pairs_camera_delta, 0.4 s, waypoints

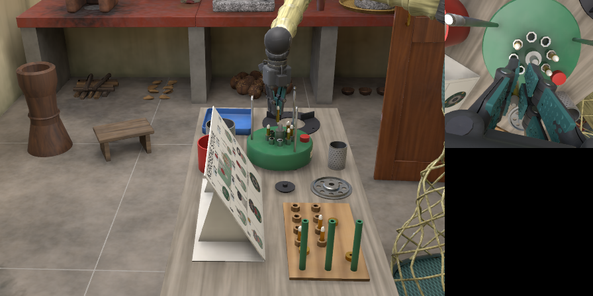R 178 -135 1844, 1 89 46, 95 -16 27, 11. Camera 943, -2 -88 -47

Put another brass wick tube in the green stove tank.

position x=+16 y=-5 z=+81 rotation rx=+0.4 ry=+0.0 rz=-0.3 grip=-11
